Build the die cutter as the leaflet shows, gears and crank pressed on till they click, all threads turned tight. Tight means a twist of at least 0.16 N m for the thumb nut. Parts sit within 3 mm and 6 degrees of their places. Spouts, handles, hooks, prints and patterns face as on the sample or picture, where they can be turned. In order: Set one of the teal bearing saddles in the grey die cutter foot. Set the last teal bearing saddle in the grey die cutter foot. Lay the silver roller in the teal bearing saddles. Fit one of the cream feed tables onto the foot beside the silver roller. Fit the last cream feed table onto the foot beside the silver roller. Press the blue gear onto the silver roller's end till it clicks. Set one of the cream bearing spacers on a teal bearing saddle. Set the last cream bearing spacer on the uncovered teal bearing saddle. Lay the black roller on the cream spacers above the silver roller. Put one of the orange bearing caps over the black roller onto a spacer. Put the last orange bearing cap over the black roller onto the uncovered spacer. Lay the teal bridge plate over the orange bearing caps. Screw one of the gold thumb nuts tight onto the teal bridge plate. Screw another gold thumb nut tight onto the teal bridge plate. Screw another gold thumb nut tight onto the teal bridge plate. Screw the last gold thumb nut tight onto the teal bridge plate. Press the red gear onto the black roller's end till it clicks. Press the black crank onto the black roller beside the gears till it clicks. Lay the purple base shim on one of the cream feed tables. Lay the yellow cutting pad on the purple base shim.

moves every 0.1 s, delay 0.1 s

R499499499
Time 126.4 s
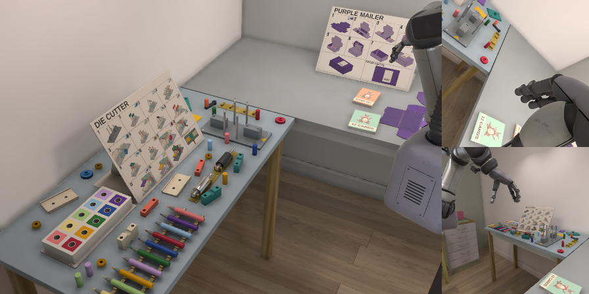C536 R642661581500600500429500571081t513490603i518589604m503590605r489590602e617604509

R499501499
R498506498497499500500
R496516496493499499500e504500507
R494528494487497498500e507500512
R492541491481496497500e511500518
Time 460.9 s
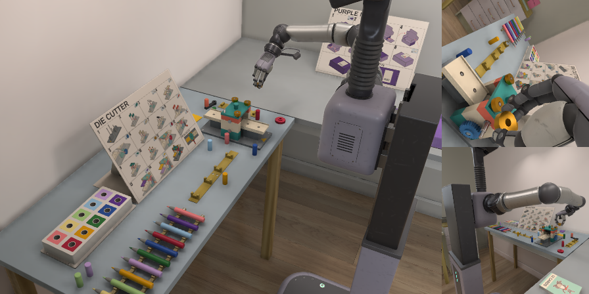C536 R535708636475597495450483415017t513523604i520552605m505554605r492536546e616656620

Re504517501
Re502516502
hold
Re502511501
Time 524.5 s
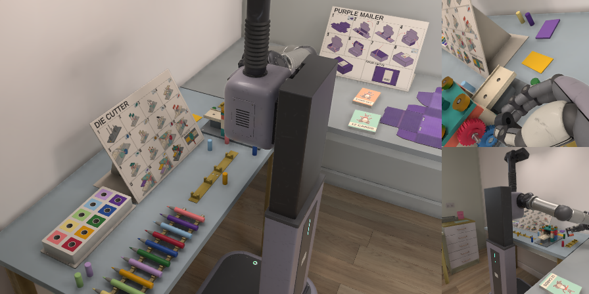C536 R517723650513526404409540498013t513527604i519551605m505552605r492536547e576685636

R524493483489534516500
R523497483492533517500e537516437
R518510483495527514500e528505450
R512522486498520510500e519495469
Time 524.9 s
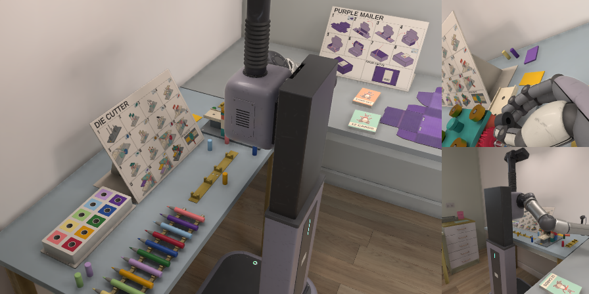C536 R523720645471511405408526530013t513527604i519551605m505552605r492536547e590695615

R505528490499511506500e508494489
R501527494e502494502
R499518497
hold
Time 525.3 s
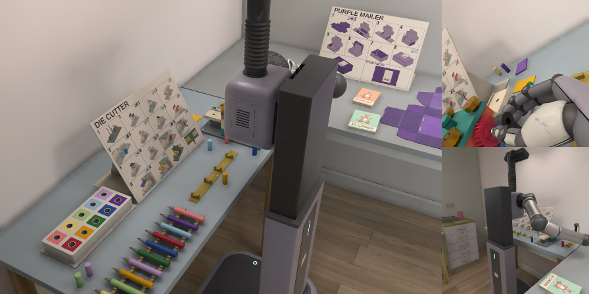C536 R526728642454505411413518546013t513527604i519551605m505552605r492536547e595693608

R499502499
hold
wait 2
R498500499500500499500
R497500497500500498500t499517494e501495502
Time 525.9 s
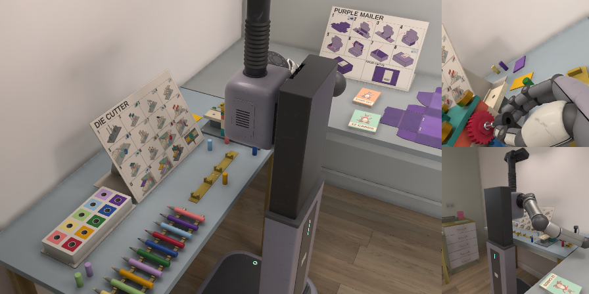C536 R526730641454505411413518546013t513527604i519551605m505552605r492536547e595693609

R496501495e502491503
R496501493500500498500e503489503
R495501493e503491501
R495500493
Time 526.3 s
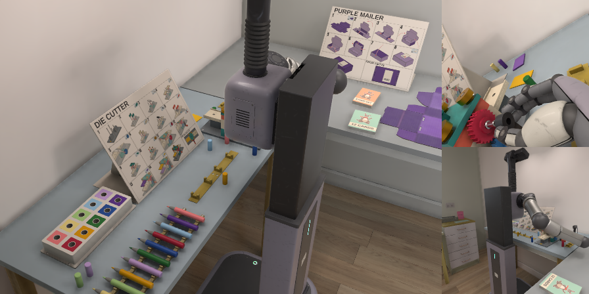C536 R525730640454506411414520546013t512527604i519551605m505552605r492536547e595691610

R495499493
R496499493
R496499493
R496500493e502495500
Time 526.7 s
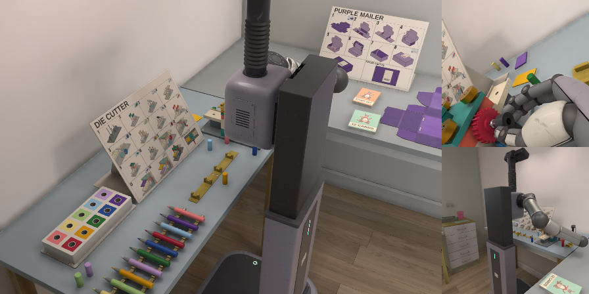C536 R524730638454506411414520546013t512527604i519551605m505552605r492536547e596690609

R495500493e502492502
R494499492e502491503
R495499491500500499500e502493501
R496500492e502495499
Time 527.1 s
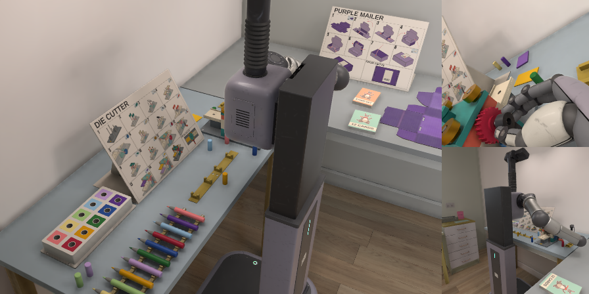C536 R523730636454506411414520546013t512527604i519551605m505553605r492536547e597688610

R497500494
Rt502517494i499492497m499490496
R499499499
hold
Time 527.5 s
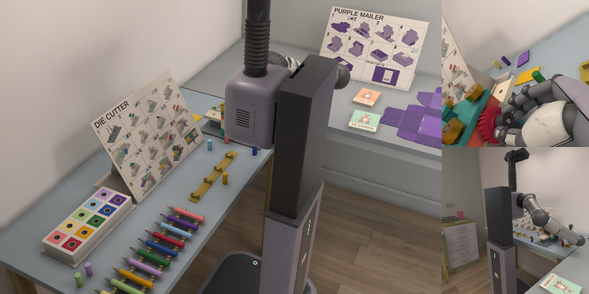C536 R522730635454506412414521547013t513527604i520551605m505553605r492536547e597686609

hold
R499500499
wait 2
R500500499
Rt501516495m500491496
R500500500
hold
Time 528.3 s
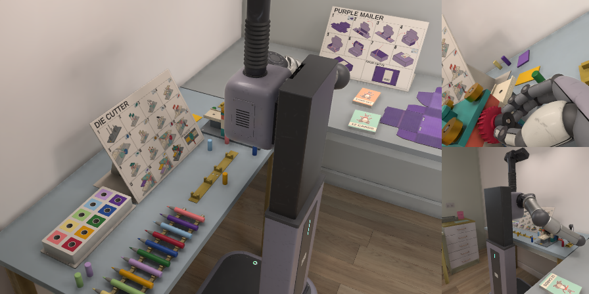C536 R522730635454506411414521546013t513526604i520551605m505553605r492536547e597686610

Rt501515495i499493497
Ri499493498
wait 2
R499500499t500507498i499496499m500496498
Rt499500500i500500499m500499500
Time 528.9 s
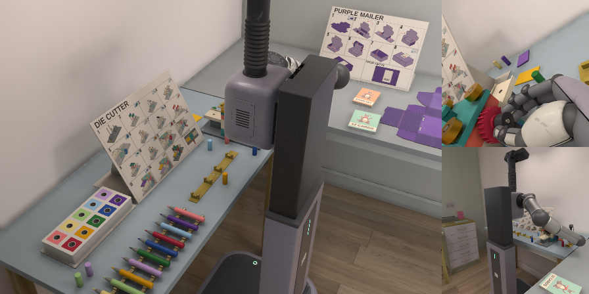C536 R522730635454506411414521546014t513525604i520552605m505553605r492536547e597686610

Rt500499500i500501500m500501500
Rt500498500i500503500m500503500
Rt500497500i500504500m500504500
Rt500494500i500506500m500505500r500499502
Rt499495500m500504500r500499504
Rr500499505
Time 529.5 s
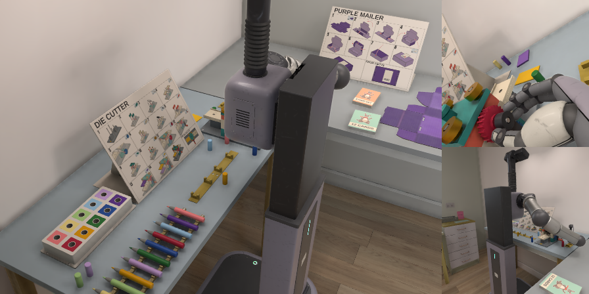C536 R522731635454506411414521546023t513522604i520556605m505557605r492536547e597686610

Rr500499505
Ri500501500r500499504
Rr500499503
Rr500500502
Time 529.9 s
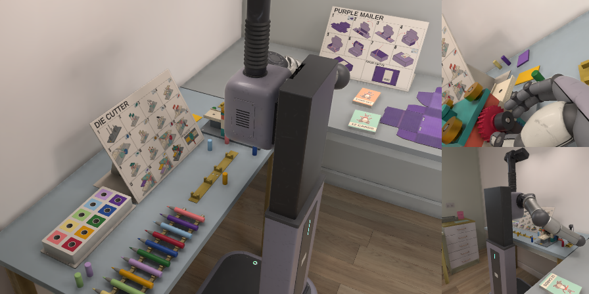C536 R522730635454506411414521546028t513519604i520559605m505560605r492534553e597686610

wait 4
R498499500
hold
hold
R501498505
R505497510
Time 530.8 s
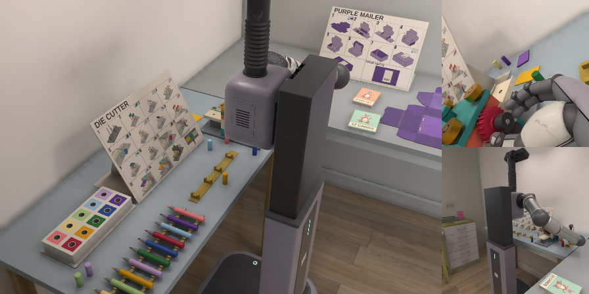C536 R522730635454506411414521546029t513519604i520560605m505560605r492534555e597686610

R508496517
R510495520
R510495519
R508496515
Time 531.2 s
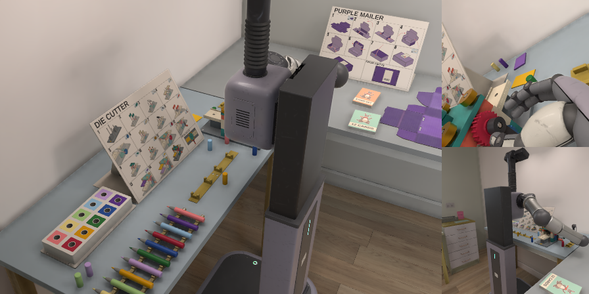C536 R524729640454506411414521546029t513519604i520560605m505560605r492534555e596686612

R504497509
hold
hold
hold
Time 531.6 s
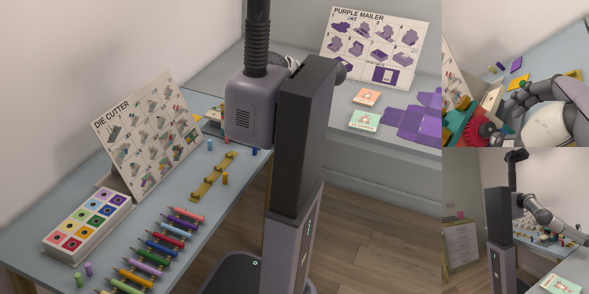C536 R527728644454506411414521546029t513519604i520560605m505560605r492534555e595686614

hold
Rt500497501i499504502m500497498
Rt500488501i498514502m499486489
Rt500479500i495522500m499478474
Rt500476498i494523497m500481467
Rt500482498i495515497m501492474
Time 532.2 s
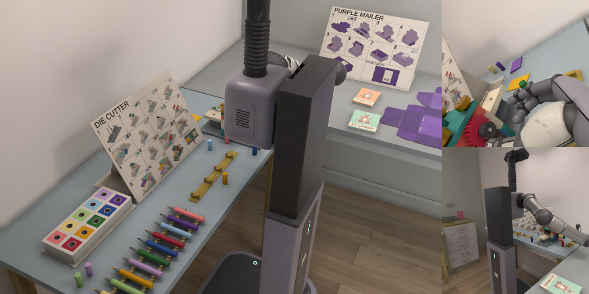C536 R527728644454506411414521546039t512508606i518574607m504545592r492534555e595686614

Rm501499484
Rm500500492
Rm500500496
Rt500507501i499496501
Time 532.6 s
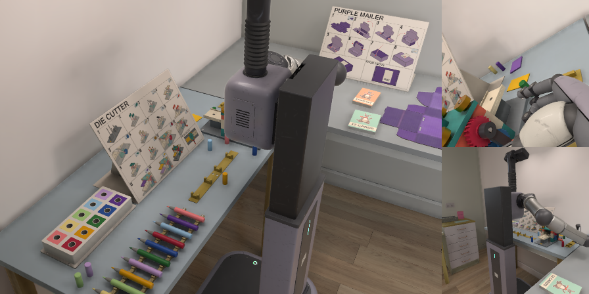C536 R527728644454506411414521546060t512490603i513589604m505537565r492534555e595686614

R494498500500498498500t500511498i499490498
R487497500500495496500t500513492i500488494
R476496500501491492500t500511488i500489488
R467496501502486489500t500503494i500497494
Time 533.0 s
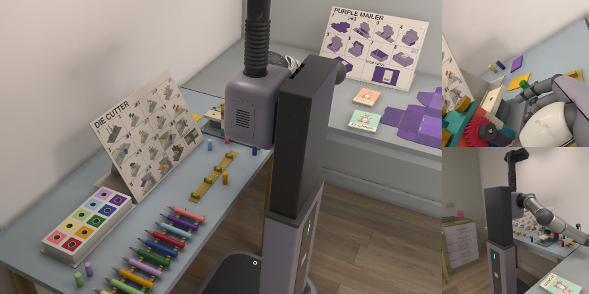C536 R526728644456507411413522545043t513501602i512577603m505537563r492534555e594685615

R457496501505481485500t500502496i500498496
R451497502509477482500t500504498i501497500m500500499
R446498501514474481500t500501498i500498498
R446498501518471483500t500503500i500497500
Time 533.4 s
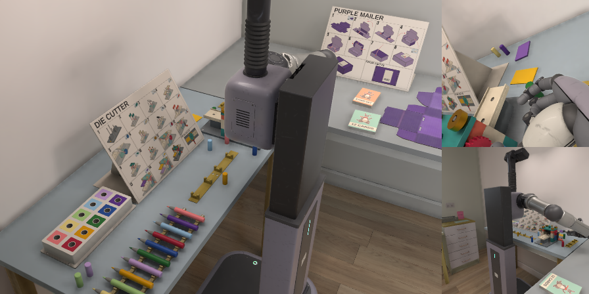C536 R514727644476517404410534529034t513507594i513572595m505537562r492534555e586680628

R447499500521470486500t500499499i500501498
R450499499523470489500m500500501
R452499498525470494500
R454499497526470498500t500499500
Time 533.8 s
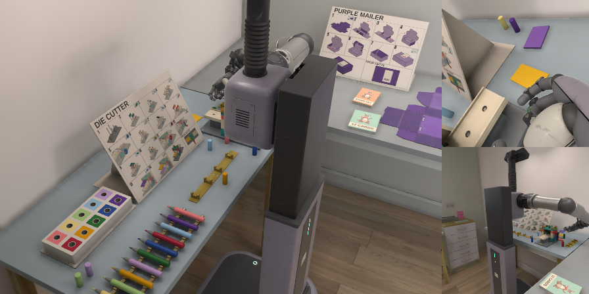C536 R498728645513539409412546507033t513508592i513571594m505537562r492534555e568671643

R457499497525470502500
R458499497525470505500
R460500497523469509500
R462500496522469512500
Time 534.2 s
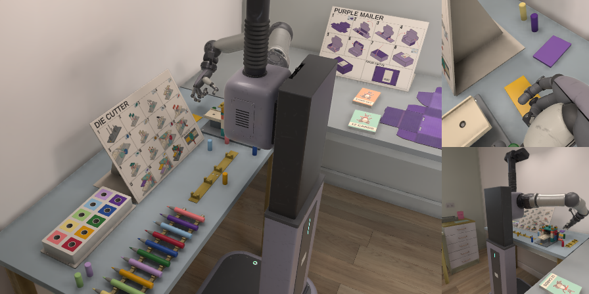C536 R484729645541562433412547490034t513507592i513572593m505537563r492534555e550665650

R463501496520469515500
R465501496518469518500
R465501496515469520500
R466502496512468521500
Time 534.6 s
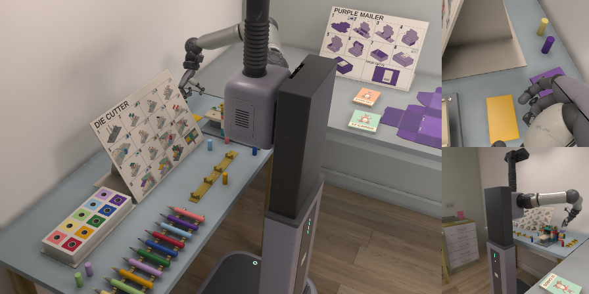C536 R471730645547582467413538468034t513507592i513572593m505537563r492534555e537660651

R466502497509468521500
R466503498507468522500
R465504498504468523500
R465505499502468523500
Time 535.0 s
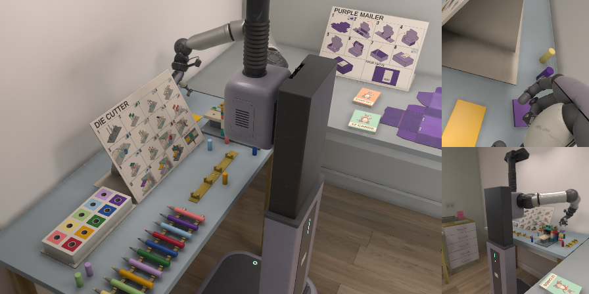C536 R460731645533594493423523441034t513507592i513572593m505537563r492534555e529660650

R466505499500470522500
R469506499499473519500
R475505499498478515500
R482504500498484510500
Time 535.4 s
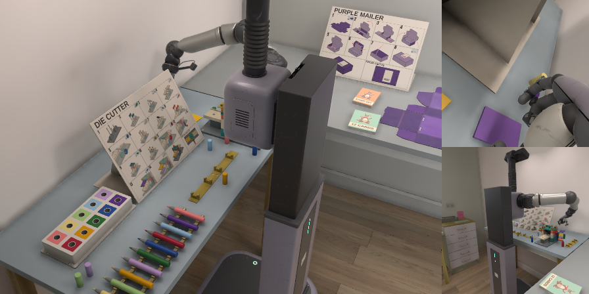C536 R447733645510600501444506417034t513507592i513572593m505537563r492534555e521663649

R490502500499491506500
R496501499
hold
hold
